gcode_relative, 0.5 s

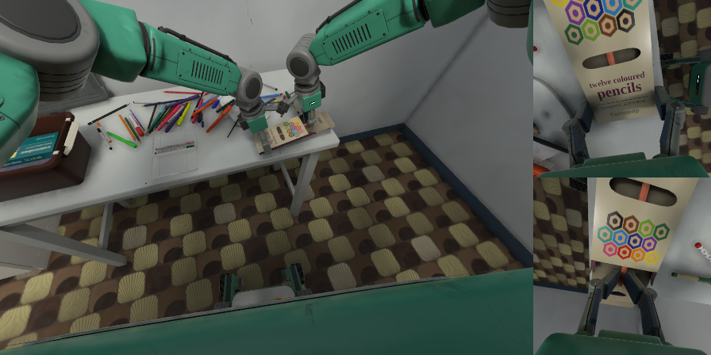R 594 -215 58, 4 -23 -97, 99 15 1, 7. L 571 -62 18, 4 -24 -97, -99 -16 0, 88. Base. Camera 114 -11 506, 53 -7 -84, -13 -99 0

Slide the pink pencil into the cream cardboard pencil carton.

T1 G91 G1 X-0.3 Y0.2 Z-0.2 A-0.1 B0.1 C0.0 S22.2
T2 G91 G1 X0.0 Y0.0 Z0.0 A0.0 B0.0 C0.0 S85.8
